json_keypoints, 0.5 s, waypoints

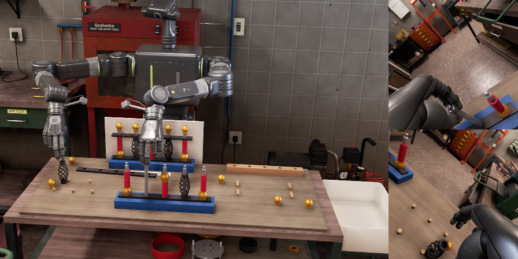R 543 -331 1015, 4 6 -100, 98 17 6, 68, tips 14 5 125, 24 88 125, 7 88 125, -10 41 66, -21 39 60. L 674 3 1060, 9 0 -100, -100 -1 -9, 2, tips 16 -38 125, 24 -54 125, 6 -56 126, -10 -43 56, -22 -41 51. Base. Camera 2193 250 1755, -93 -6 -35, -7 100 3
{"right": {"points": [537.8, -338.3, 1135.1, 499.6, -338.1, 1013.0, 586.7, -323.2, 1017.9], "thumb": [14.4, 4.7, 124.9], "index": [23.7, 88.1, 125.1], "middle": [6.6, 88.2, 125.4], "ring": [-9.6, 40.6, 66.1], "little": [-21.4, 39.3, 59.6]}, "left": {"points": [663.9, 2.8, 1179.5, 663.2, 2.5, 1059.0, 685.2, 2.7, 1060.9], "thumb": [15.7, -38.1, 124.6], "index": [24.3, -54.3, 125.4], "middle": [6.5, -56.1, 125.6], "ring": [-10.0, -42.6, 56.4], "little": [-21.9, -41.5, 51.3]}, "base": [0.0, 0.0, 0.000]}

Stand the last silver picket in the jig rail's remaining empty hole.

{"right": {"points": [537.1, -339.0, 1134.4, 498.8, -338.7, 1012.3, 586.1, -323.8, 1017.2], "thumb": [14.6, 4.9, 124.9], "index": [23.6, 87.4, 126.0], "middle": [6.5, 87.6, 125.4], "ring": [-9.6, 40.6, 65.5], "little": [-21.3, 39.4, 59.6]}, "left": {"points": [664.0, 2.3, 1167.9, 664.4, 2.1, 1047.5, 684.3, 2.3, 1049.3], "thumb": [16.4, -50.1, 120.4], "index": [22.5, -47.8, 123.0], "middle": [6.0, -49.8, 122.8], "ring": [-10.1, -42.1, 56.4], "little": [-21.1, -40.5, 51.9]}, "base": [-0.1, -0.8, 0.000]}
